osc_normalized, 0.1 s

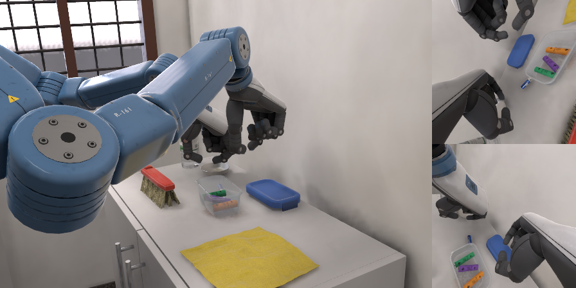R 748 -309 129, -5 4 -100, 95 32 -3, 8, tips 24 45 155, 25 88 157, 9 61 105, -14 57 94, -30 56 84. L 746 -117 57, 1 27 -96, -85 51 13, 12, tips 24 -43 155, 25 -90 156, 9 -62 105, -14 -57 94, -30 -56 85. Camera 197 -1049 417, 51 82 -27, 84 -54 -6

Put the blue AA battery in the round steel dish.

[0.029, -0.010, -0.001, -0.017, -0.019, -0.108, 0.88, 0.000, 0.000, 0.000, 0.000, 0.000, 0.000, 0.000, 0.000, 0.000, 0.000, 0.000, 0.000, 0.000, 0.000, 0.000, -0.013, -0.079, -0.033, -0.049, -0.014, 0.013, 0.83, 0.000, 0.000, 0.000, 0.000, 0.000, 0.000, 0.000, 0.000, 0.000, 0.000, 0.000, 0.000, 0.000, 0.000, 0.000]
